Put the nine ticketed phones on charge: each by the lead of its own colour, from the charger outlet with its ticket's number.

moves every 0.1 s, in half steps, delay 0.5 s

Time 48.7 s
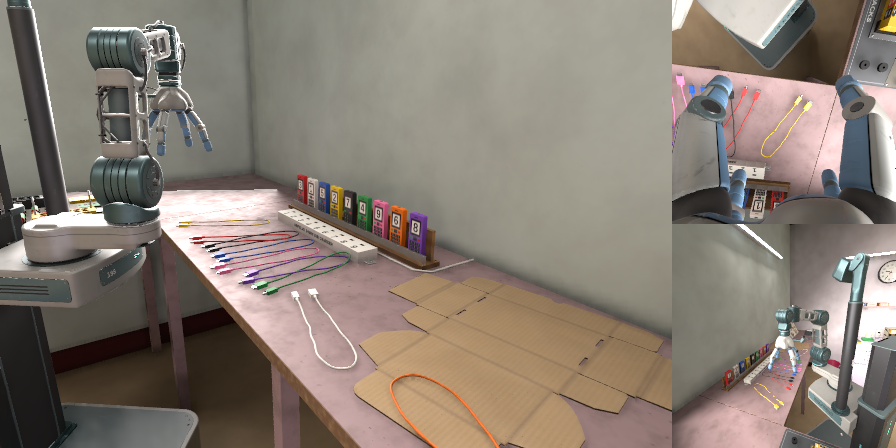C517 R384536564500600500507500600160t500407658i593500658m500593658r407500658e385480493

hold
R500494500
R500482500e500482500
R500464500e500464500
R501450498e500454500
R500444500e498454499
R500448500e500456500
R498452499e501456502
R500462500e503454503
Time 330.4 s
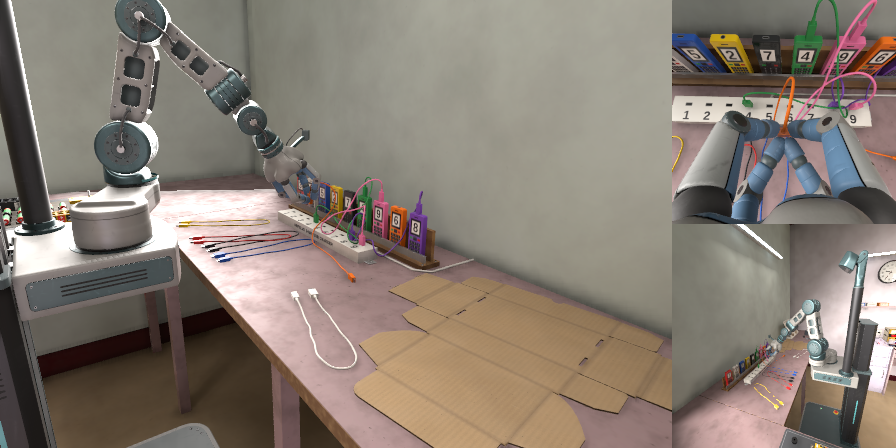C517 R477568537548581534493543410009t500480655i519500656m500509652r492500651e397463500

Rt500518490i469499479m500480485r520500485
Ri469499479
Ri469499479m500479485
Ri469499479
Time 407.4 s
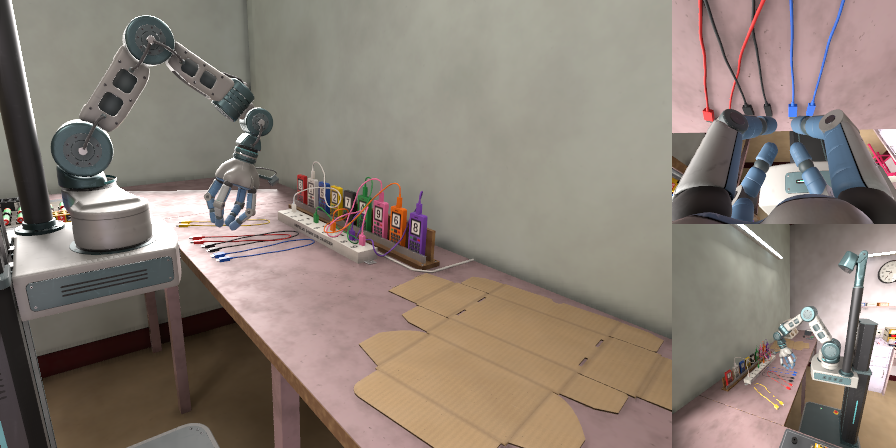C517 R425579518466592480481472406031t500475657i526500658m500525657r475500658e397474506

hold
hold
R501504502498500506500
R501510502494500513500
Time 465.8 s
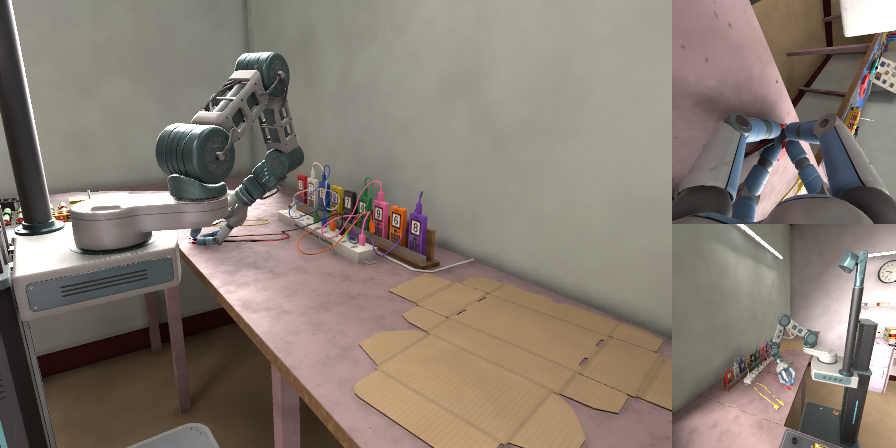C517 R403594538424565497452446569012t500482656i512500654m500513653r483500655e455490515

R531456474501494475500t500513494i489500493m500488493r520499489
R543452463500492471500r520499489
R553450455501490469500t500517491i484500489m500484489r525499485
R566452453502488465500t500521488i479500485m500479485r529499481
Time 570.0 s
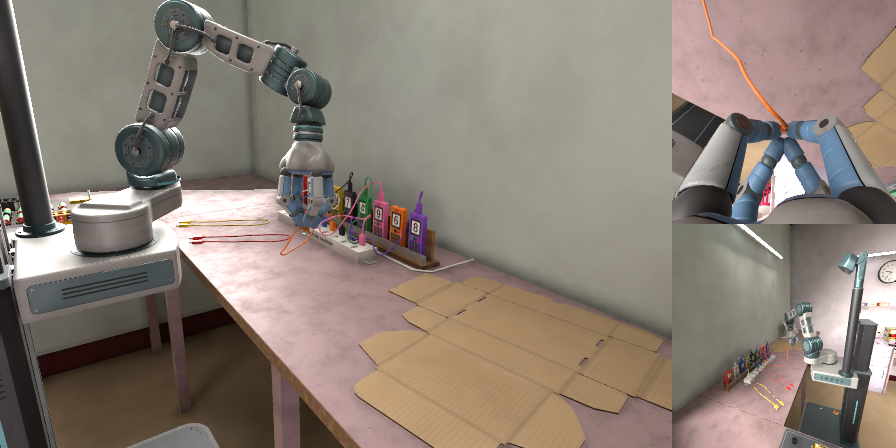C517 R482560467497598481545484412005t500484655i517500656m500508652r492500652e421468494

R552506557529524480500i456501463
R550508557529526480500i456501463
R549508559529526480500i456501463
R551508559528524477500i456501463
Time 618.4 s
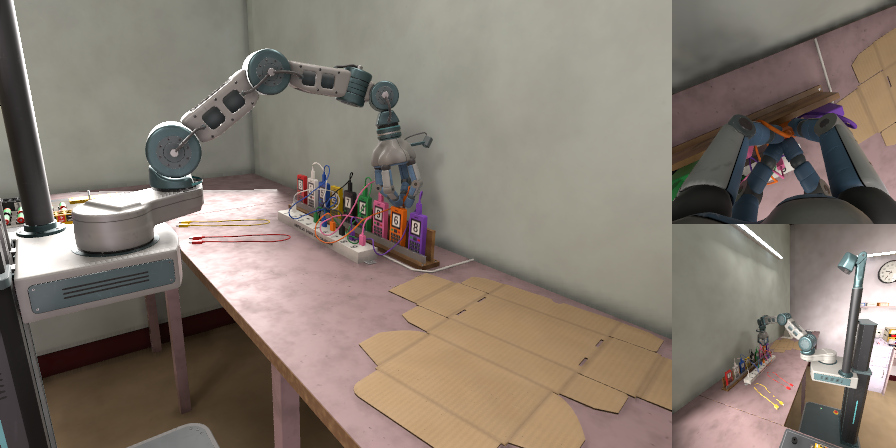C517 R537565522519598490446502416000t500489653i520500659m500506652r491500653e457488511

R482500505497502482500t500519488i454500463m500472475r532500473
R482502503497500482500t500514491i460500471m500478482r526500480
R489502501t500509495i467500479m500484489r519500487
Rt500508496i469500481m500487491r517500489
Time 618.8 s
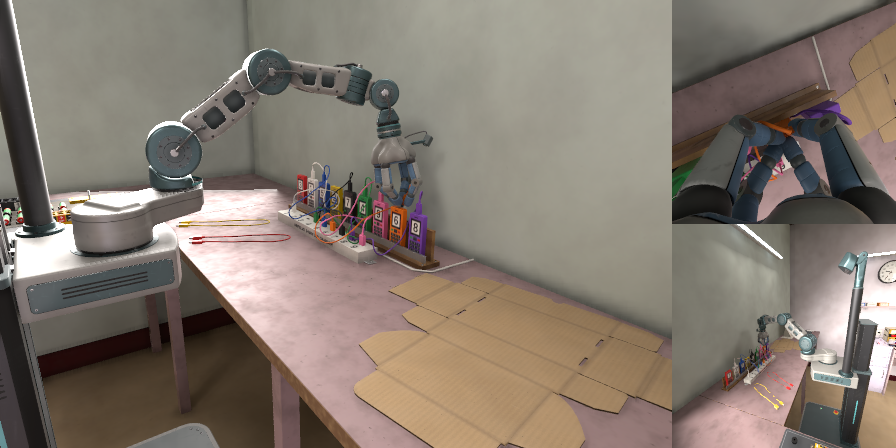C517 R537564522519598489445501417000t500491651i520500659m500506651r490500653e457488511

hold
hold
R510498503497500510500
R520498504494500519500
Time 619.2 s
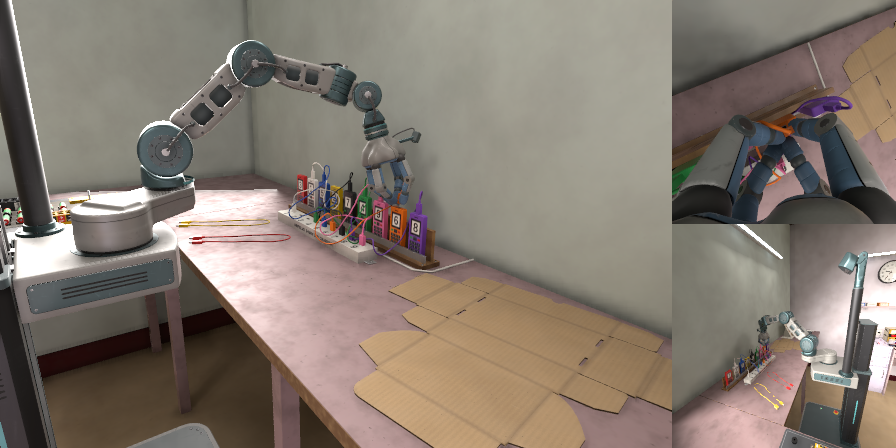C517 R533563522530595487445506417000t500490652i521500659m500507652r490500653e448484512

R524500503494500521500t500511495i466500479m500483489r520500487
R518500501496500520500t500514492i461500473m500478484r525500482
R516498503497498518500t500510495i468500480m500485490r518500488
R512502502497500516500t500512493i464500476m500481486r522500485
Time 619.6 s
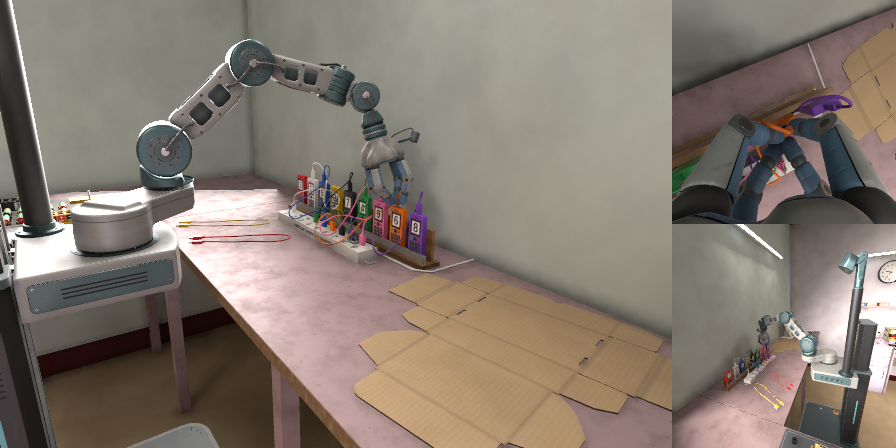C517 R533563523529595487445505417000t500489652i521500659m500508652r490500653e448484513

R506510502t500516491i459500471m500476482r527500480
R498512501t500519488i454500465m500472477r532500475
R493506502500498500500t500515491i459500471m500477482r527500480
R492504498t500510495i466500479m500484489r520500487
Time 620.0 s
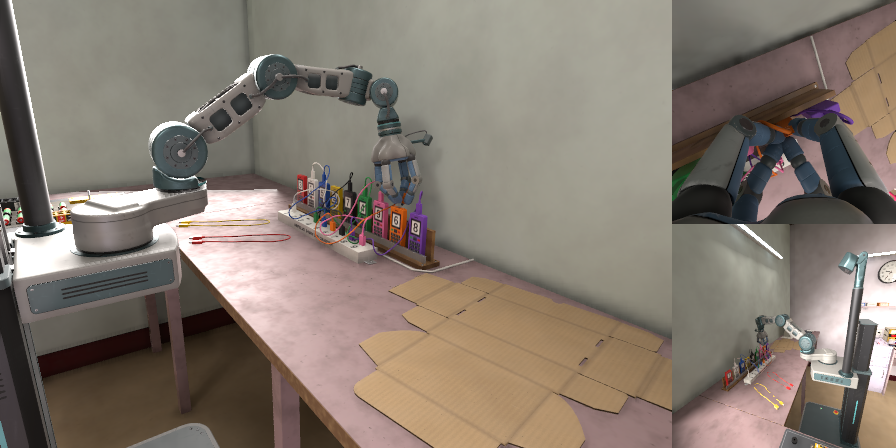C517 R537563523515597483445494417000t500490653i521500659m500507652r490500653e460491514

R494502492i467500479e490500505
R492500493t500514492i461500474m500479485r525500483
R490500493t500519488i456500467m500474479r530500477
R488500490t500522484i452500461m500470474r534500471
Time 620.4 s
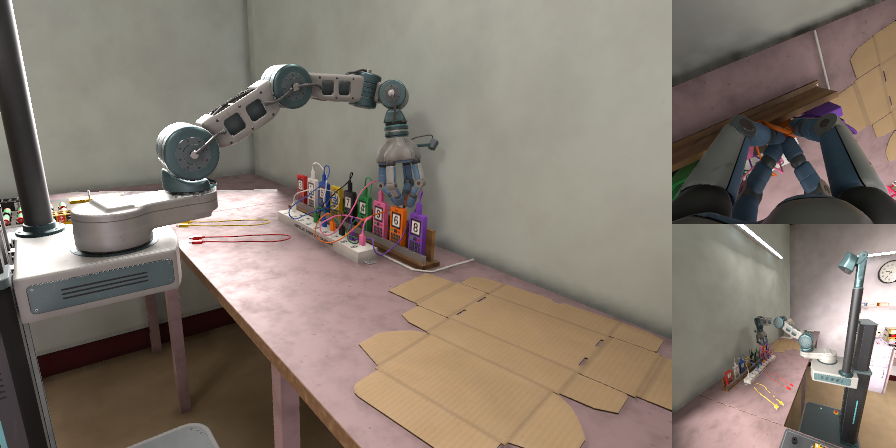C517 R538565523510598482445490417000t500490652i521500659m500507652r490500653e468496513

R484500489t500525481i449500455m500467469r538500466
R483500488t500528478i446500450m500464464r541500461
R481500488
R483502488
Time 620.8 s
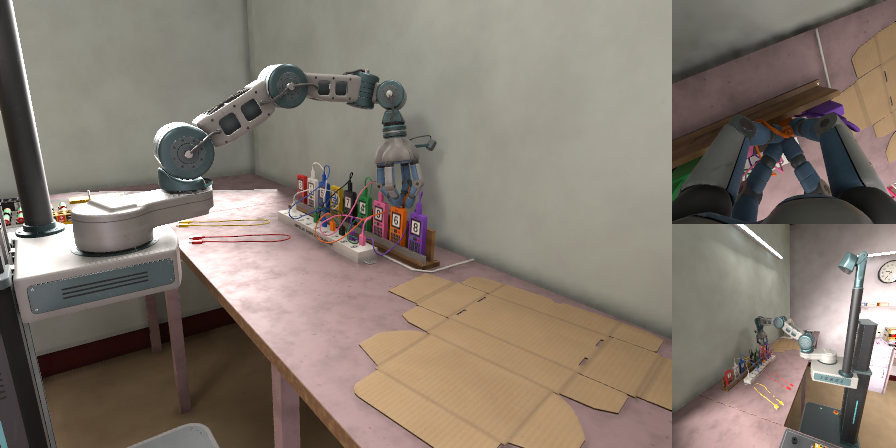C517 R537565523510598482446491416000t500489654i521500659m500507652r490500653e465496514

Rm500470470r542500459
hold
R495502494
hold
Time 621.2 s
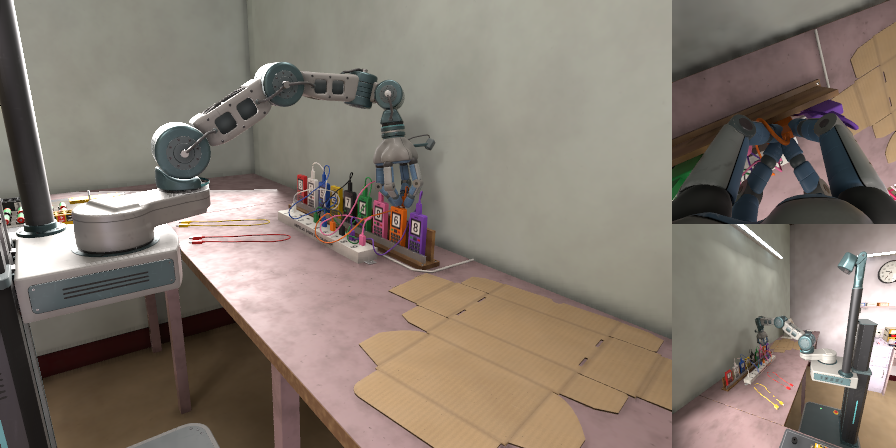C517 R537565523512598483447491416000t500488654i520500659m500505651r490500653e463495515

hold
hold
hold
hold
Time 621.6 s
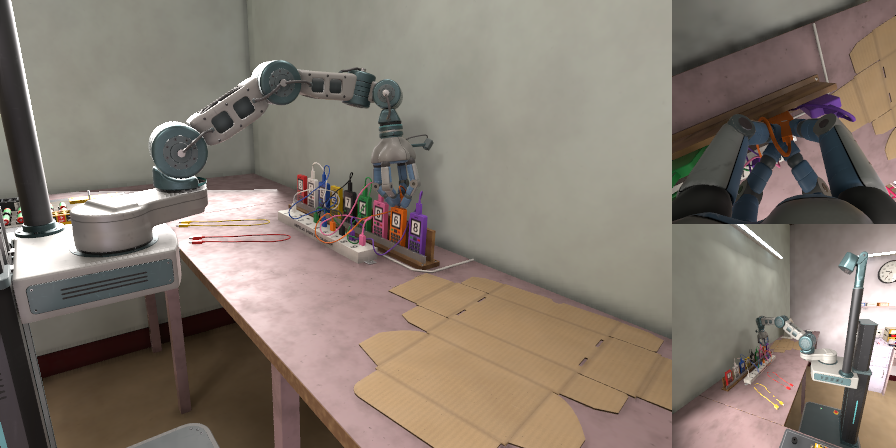C517 R535565521511598483446491416000t500488654i519500659m500500648r489500654e462494514

hold
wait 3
R500502500
R503500503
R501494504499502498500
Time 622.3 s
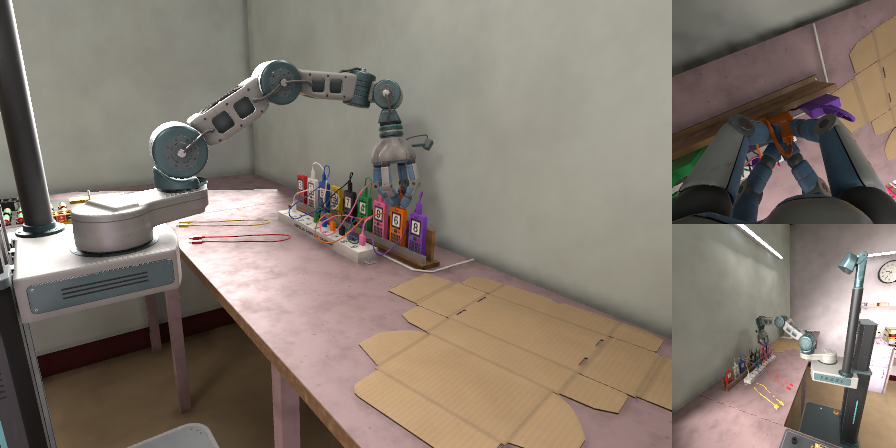C517 R535564521511598482446491416000t500488654i519500659m500500648r489500654e462494514

R496490505498502491500t500528480i449500454m500474474r540500463
R488492505498500485500t500524484i454500462m500479481r535500470
R484496506499500481500t500521487i458500468m500483485r531500475
R489500503500500485500
R496500501t500524484i454500462m500478481r536500470
Rt500521487i457500468m500482485r532500475
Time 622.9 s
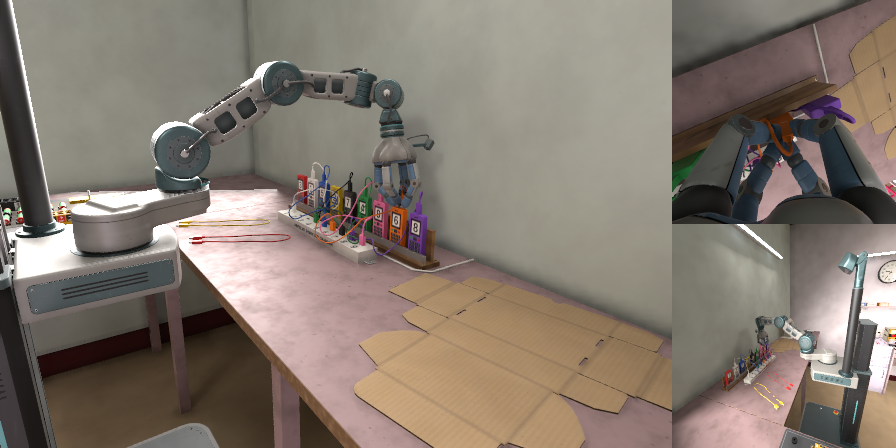C517 R536564522511598482445491417000t500488654i519500659m500500648r489500654e463494515

hold
hold
hold
hold
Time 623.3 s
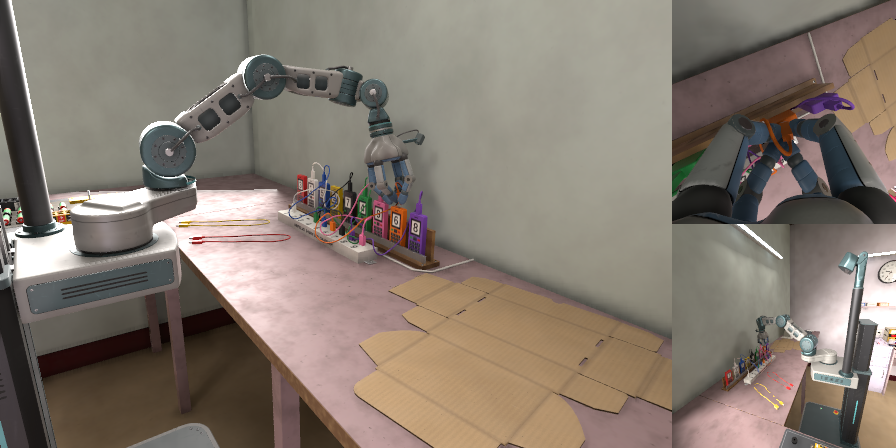C517 R533563523521596482445496417000t500487654i520500659m500500648r488500654e453491517

hold
hold
hold
hold
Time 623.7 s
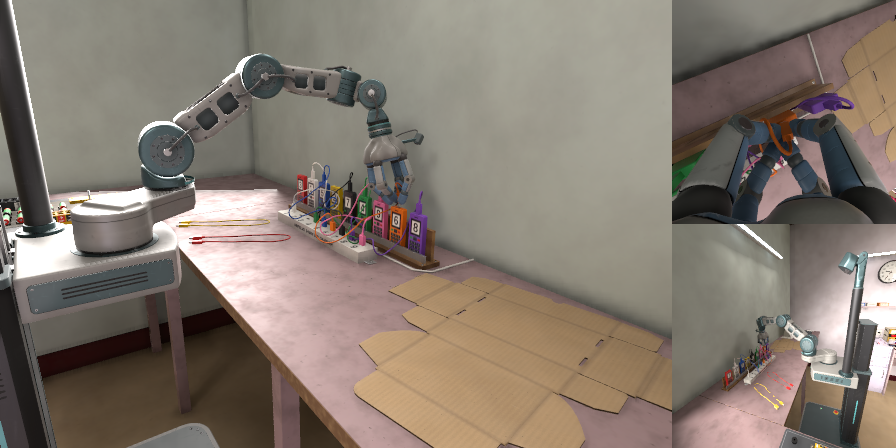C517 R533563523522596481445497417000t500487654i520500659m500500648r488500654e452491517

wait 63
R500496500501498504500
R502494499502494509500
R505496497501490517500
R503498497499488523500
R505498497500488521500t500523485i455500465m500481483r534500473
R504498499501490517500t500526482i452500459m500477478r538500467
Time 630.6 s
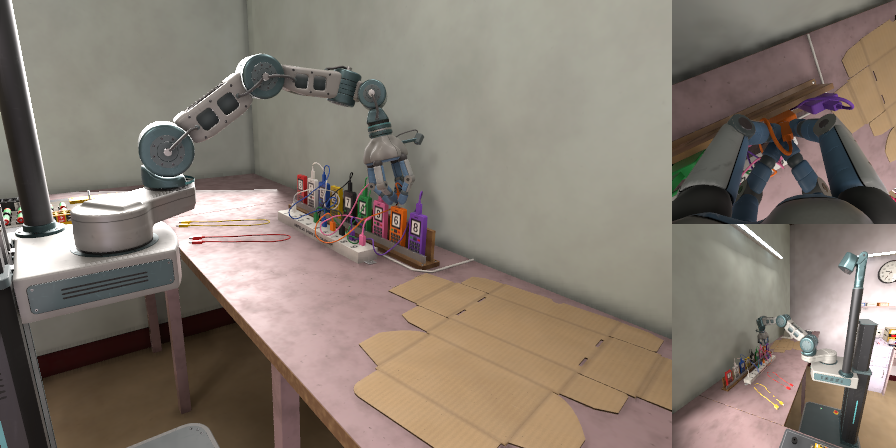C517 R533563523522596481445496417000t500487654i520500659m500500648r488500654e452491517

R502498501500490515500i452500460m500477479r537500468
R502500499500492513500t500521487i458500468m500483486r532500475e548508466
R499500498t500523485i456500465m500481484r534500473e535506467
R496500499501498502500t500526482i452500459m500477479r538500467
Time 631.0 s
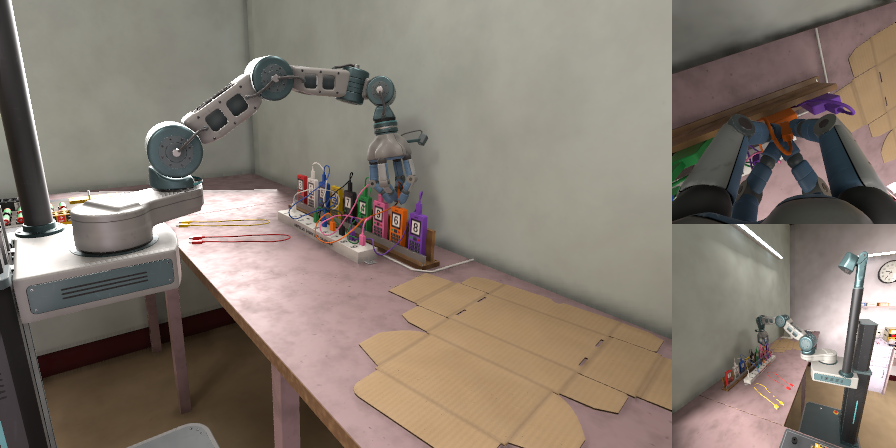C517 R534562522512598483451491413000t500487654i520500659m500500648r488500654e459492515

Rt500522486i457500467m500482485r533500474
R499500504t500521487i458500468m500483486r532500475
hold
hold
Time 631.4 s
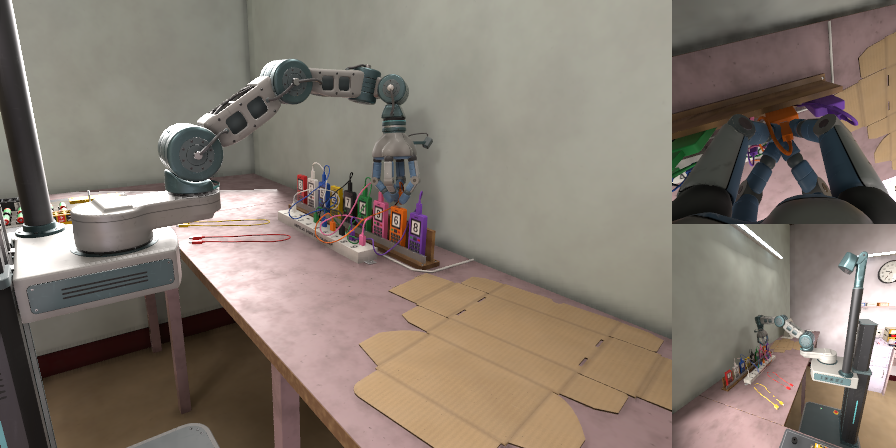C517 R534562522503599483458486410000t500487654i519500659m500500648r488500654e469494510

hold
hold
hold
hold
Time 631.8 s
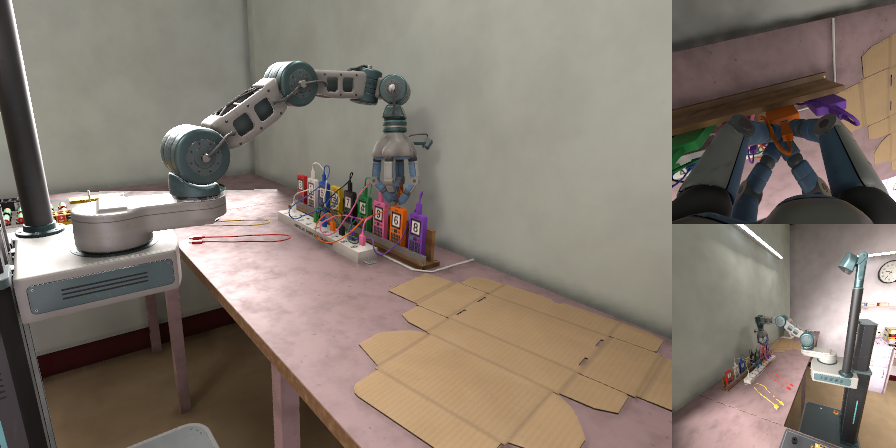C517 R534562522502599483459485410000t500487654i520500659m500500648r488500654e471494508

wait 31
R507500496501498498500e484480506
R504500495504496495500e462460507
R492498500508494494500t500523485i455500465m500481484r534500473
R492498500508494494500t500526482i452500459m500477479r538500467
R497498495507496496500t500530478i447500451m500472473r542500460e475484494
Rt500527480i450500455m500475476r540500464
